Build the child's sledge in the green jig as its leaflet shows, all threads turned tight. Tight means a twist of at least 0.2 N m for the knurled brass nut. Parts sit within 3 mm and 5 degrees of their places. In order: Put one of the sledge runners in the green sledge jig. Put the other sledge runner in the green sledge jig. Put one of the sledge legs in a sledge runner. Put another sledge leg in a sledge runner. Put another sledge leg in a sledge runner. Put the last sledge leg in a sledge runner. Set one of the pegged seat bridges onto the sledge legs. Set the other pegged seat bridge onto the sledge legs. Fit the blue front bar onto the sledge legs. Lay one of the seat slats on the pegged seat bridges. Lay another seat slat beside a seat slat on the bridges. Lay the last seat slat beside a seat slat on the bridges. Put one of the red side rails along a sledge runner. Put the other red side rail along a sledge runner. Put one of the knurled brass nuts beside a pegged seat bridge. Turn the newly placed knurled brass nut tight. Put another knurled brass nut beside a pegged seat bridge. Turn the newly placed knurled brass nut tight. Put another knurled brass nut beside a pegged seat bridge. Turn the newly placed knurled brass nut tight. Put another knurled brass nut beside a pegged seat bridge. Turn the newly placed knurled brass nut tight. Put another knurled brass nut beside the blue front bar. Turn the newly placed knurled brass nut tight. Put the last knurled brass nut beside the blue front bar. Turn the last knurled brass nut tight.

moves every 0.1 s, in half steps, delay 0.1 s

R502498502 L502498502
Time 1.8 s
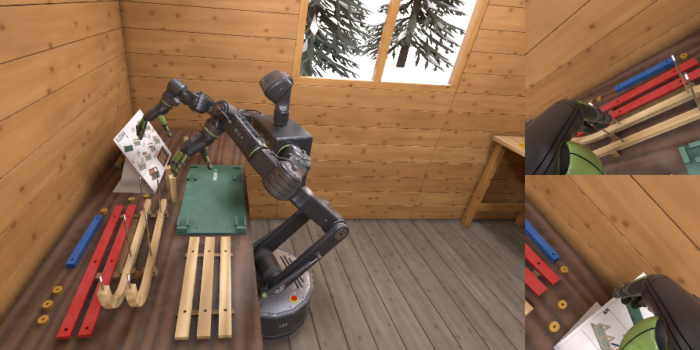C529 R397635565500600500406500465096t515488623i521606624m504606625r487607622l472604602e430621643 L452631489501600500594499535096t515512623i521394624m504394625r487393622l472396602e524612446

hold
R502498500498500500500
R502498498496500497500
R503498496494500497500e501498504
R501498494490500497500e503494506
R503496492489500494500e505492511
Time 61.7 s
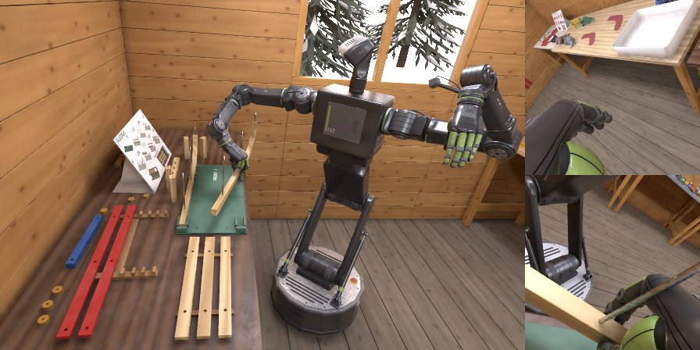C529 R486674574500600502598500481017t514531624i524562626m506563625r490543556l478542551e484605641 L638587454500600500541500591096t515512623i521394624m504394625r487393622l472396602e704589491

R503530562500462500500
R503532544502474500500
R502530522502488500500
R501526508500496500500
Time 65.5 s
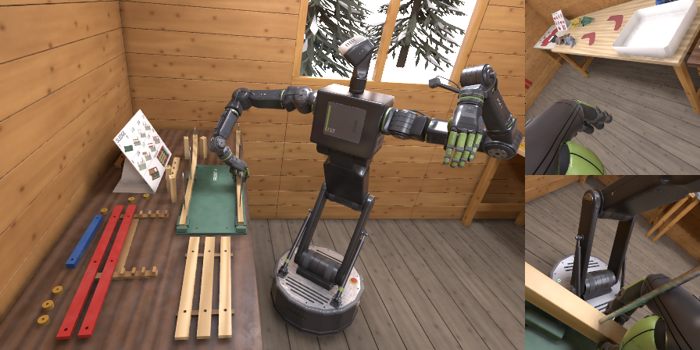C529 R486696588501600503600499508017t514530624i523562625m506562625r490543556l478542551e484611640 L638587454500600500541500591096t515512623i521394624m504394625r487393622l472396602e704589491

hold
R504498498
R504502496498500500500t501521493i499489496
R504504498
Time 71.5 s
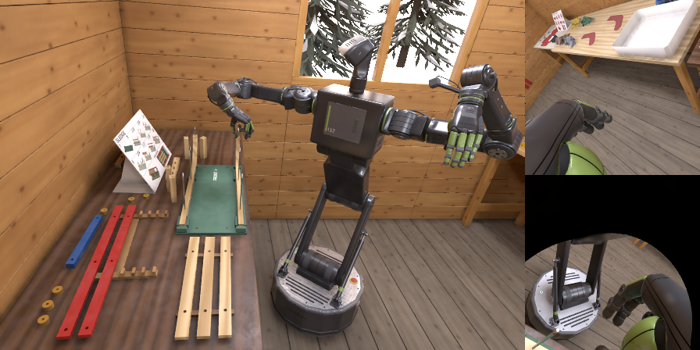C529 R487635581501600500600499509030t515525624i524570625m506570625r490540566l479539559e485599644 L638587454500600500541500591096t515512623i521394624m504394625r487393622l472396602e704589491

R488504495500514502500t500497500i499503500m500503500
R471510490500532502500
R455516483500550500500t500497500
R442522478500566500500
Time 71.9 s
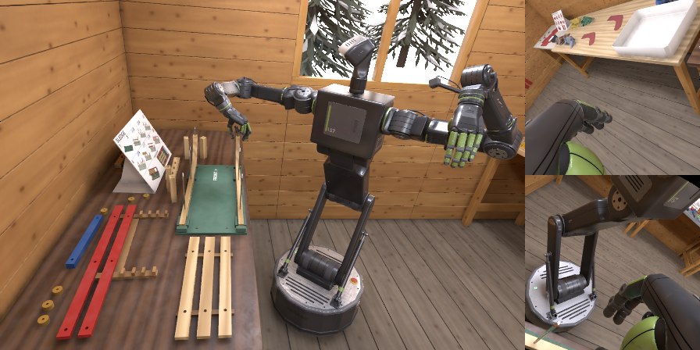C529 R483637579500600500600500493035t515522624i523572625m506572625r490540566l479539559e485599644 L638587454500600500541500591096t515512623i521394624m504394625r487393622l472396602e704589491

R434526477500576500500
R430526475500580502500
R434524475500576502500
R438524476500572502500
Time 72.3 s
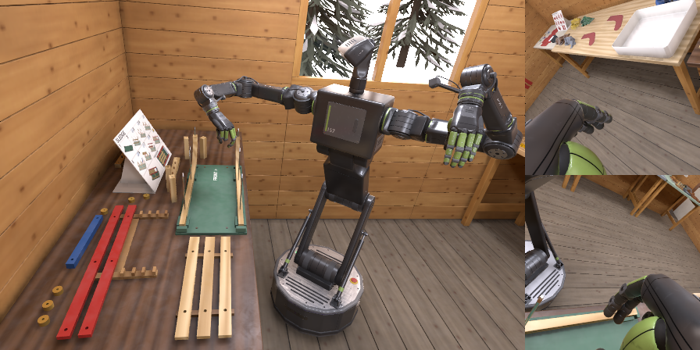C529 R469642574501600501581500441036t515521624i523572625m506572625r490540566l479539559e486598646 L638587454500600500541500591096t515512623i521394624m504394625r487393622l472396602e704589491

R448520480498562502500
R457516483498554502500
R453516481500558502500
R444520478500566502500
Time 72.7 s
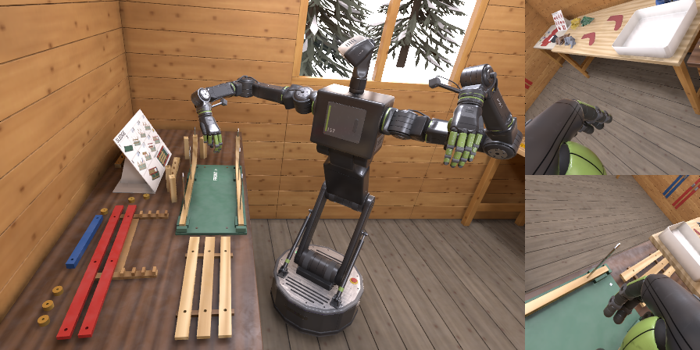C529 R457647569501600500547500412036t515521624i523572625m506572625r490540566l479539559e487598648 L638587454500600500541500591096t515512623i521394624m504394625r487393622l472396602e704589491

R440522476498570502500
R440522476498570502500
R448520478500560502500
R456516479500552502500
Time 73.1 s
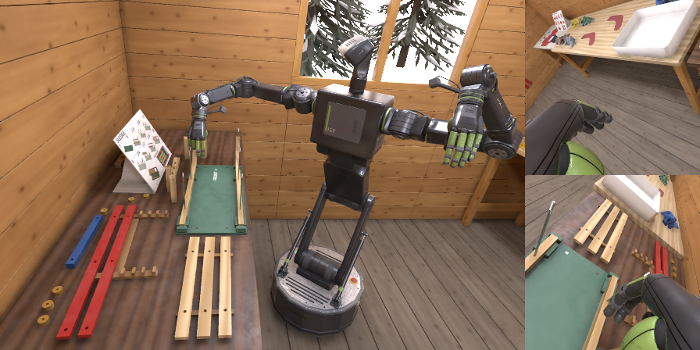C529 R445652564501600500499500400036t515521624i523572625m506572625r490540566l479539559e487598648 L638587454500600500541500591096t515512623i521394624m504394625r487393622l472396602e704589491

R452516479500556504500
R446520478500564504500
R442522474500570502500
R440522474500572502500e481520461
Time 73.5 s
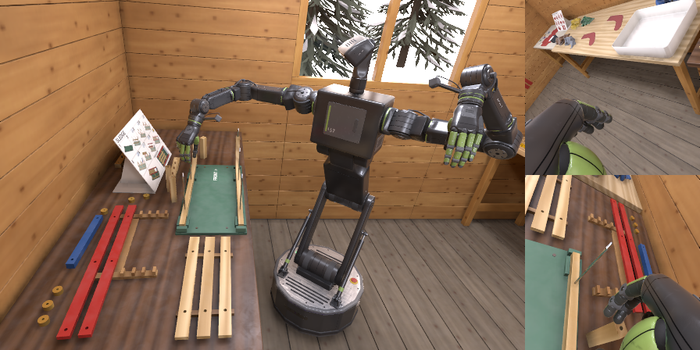C529 R433657559501600500456501410036t515521624i523572625m506572625r490540566l479539559e485601644 L638587454500600500541500591096t515512623i521394624m504394625r487393622l472396602e704589491

R446518478500562502500e483512461
R455514481500552504500e485514461
R459518483500552502500e485522455
R457520483500554502500e486530449
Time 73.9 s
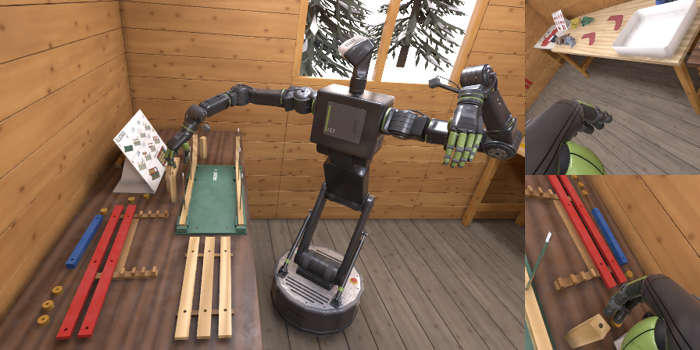C529 R422661555501600500422501437036t515521624i523572625m506572625r490540566l479539559e482605636 L638587454500600500541500591096t515512623i521394624m504394625r487393622l472396602e704589491

R467522486500542502500e489524455
R481524491500524502500
R492514497500512502500
hold
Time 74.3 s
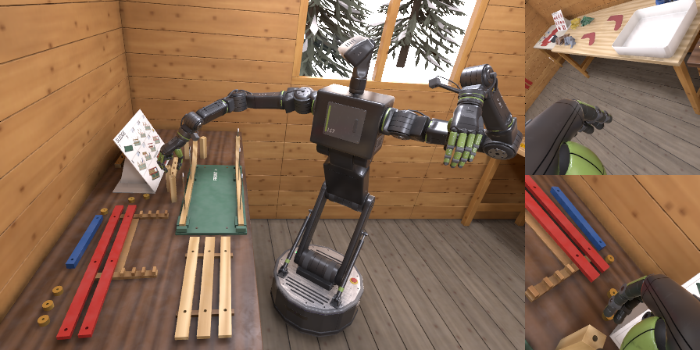C529 R416666552500600500409500459036t515521624i523572625m506572625r490540566l479539559e479609627 L638587454500600500541500591096t515512623i521394624m504394625r487393622l472396602e704589491

R502498502
hold
R502502502
R500518502
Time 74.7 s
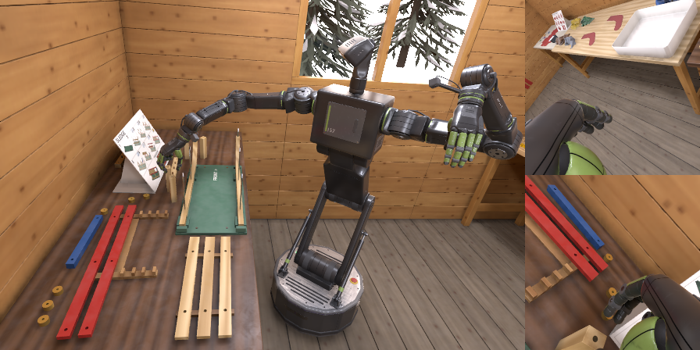C529 R416666552500600500408500460036t515521624i523572625m506572625r490540566l479539559e479610626 L638587454500600500541500591096t515512623i521394624m504394625r487393622l472396602e704589491

R500534504
R500542504
R500538502
R502534502
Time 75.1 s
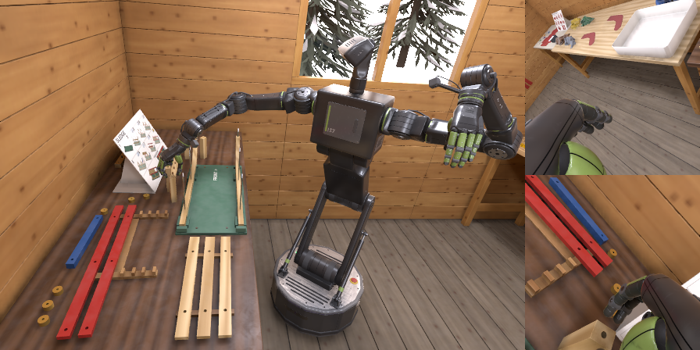C529 R415674552500600500408500460036t515521624i523572625m506572625r490540566l479539559e480612626 L638587454500600500541500591096t515512623i521394624m504394625r487393622l472396602e704589491

R502528502
R502516502
hold
hold
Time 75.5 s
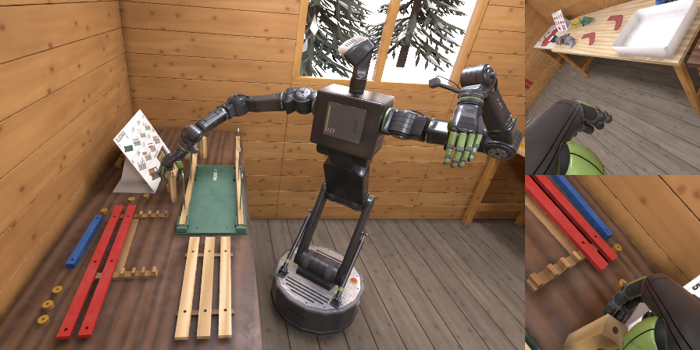C529 R415679552500600500408500460036t515521624i523572625m506572625r490540566l479539559e480614625 L638587454500600500541500591096t515512623i521394624m504394625r487393622l472396602e704589491

Rt500506500i500496500m500495500
hold
Ri500496500m500495500
Rt500504500i500496500m500495500
Rt500504500i500496500m500495500
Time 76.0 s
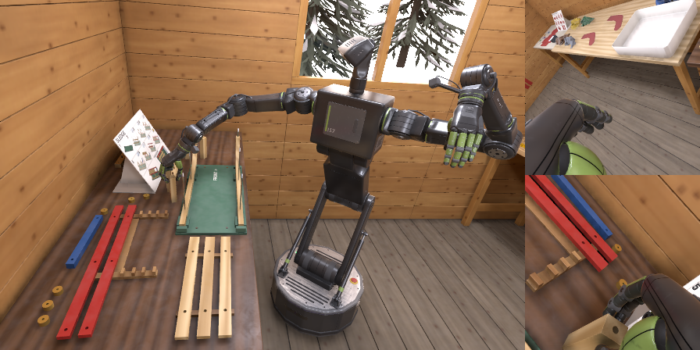C529 R415679552500600500408500460026t515527624i523569625m506568625r490540566l479539559e480614625 L638587454500600500541500591096t515512623i521394624m504394625r487393622l472396602e704589491

Rt500504500i500496500m500495500
Rt500499500i500496500m500500499
Ri500498500m500501500
Rt500506499m500497499
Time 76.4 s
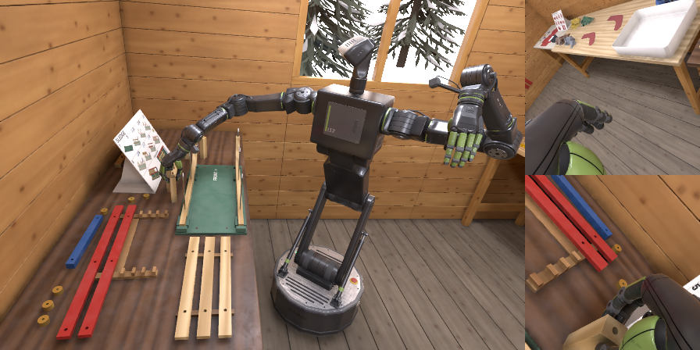C529 R415679552500600500408500460022t515528625i523565625m506564626r490540566l479539559e480614625 L638587454500600500541500591096t515512623i521394624m504394625r487393622l472396602e704589491

Rt501513497i500498499m500494499r500501498l500501498
Rt501516496i499496499m500492498r500500497l501500497
Rt501514496i499494498m500493497r500500497l501500497
Rm500492497r500500497l501500497
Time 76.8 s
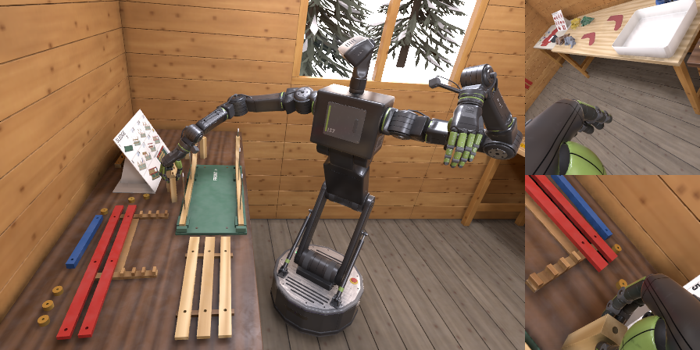C529 R415679552500600500408500460020t515530624i524565625m506564626r490540564l479539558e480614625 L638587454500600500541500591096t515512623i521394624m504394625r487393622l472396602e704589491

Rr500500497
Rm499492497r500500497l500500498
Rr500500497l500500498
hold
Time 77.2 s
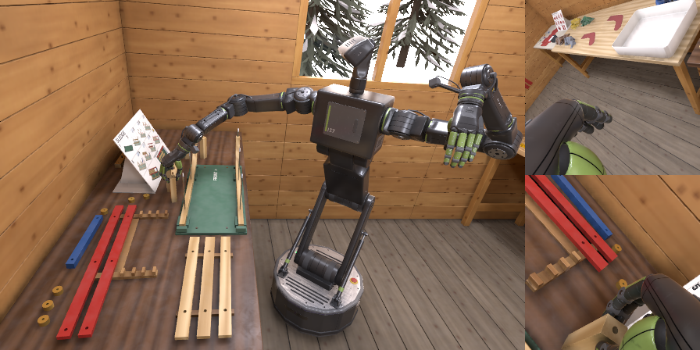C529 R415679552500600500408500460019t515530624i523564625m507564625r490540561l479539555e480614625 L638587454500600500541500591096t515512623i521394624m504394625r487393622l472396602e704589491

Rr500501497l500501498
R502496500
hold
hold
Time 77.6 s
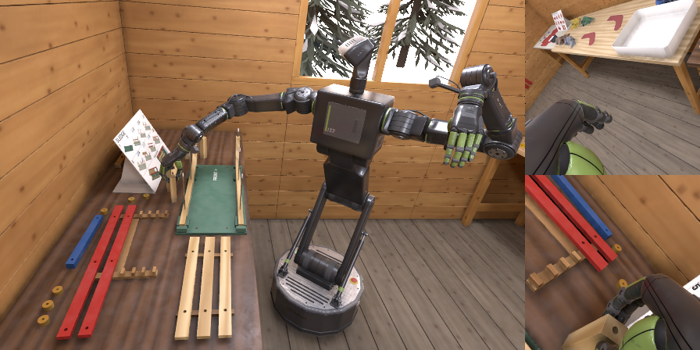C529 R415679552500600500408500460019t515530624i523564625m506564625r491541557l479540552e480614625 L638587454500600500541500591096t515512623i521394624m504394625r487393622l472396602e704589491

Rr499501499l500501499 E508493
E531472
E560447
Rr500502499l500501499 E580430
